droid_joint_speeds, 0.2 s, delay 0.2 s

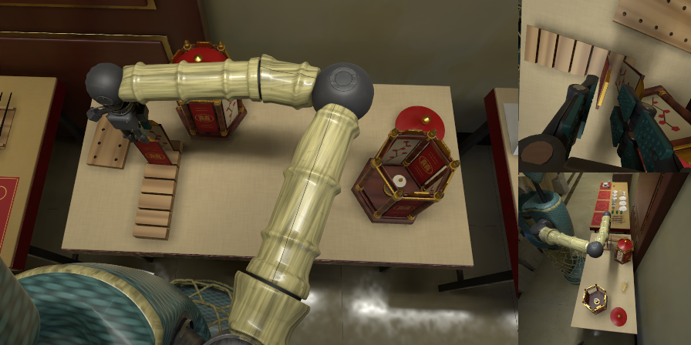R joints 94 15 83 113 91 83 1, 555 155 282, 1 0 -100, 99 11 1, 28. Torso joints 776. Base. Camera 156 -255 1252, 33 8 -94, 19 -98 -1

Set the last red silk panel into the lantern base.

[-0.04, 0.00, -0.05, 0.00, -0.06, -0.04, 0.01, 0.75, -0.001, 0.000, 0.000, 0.00]
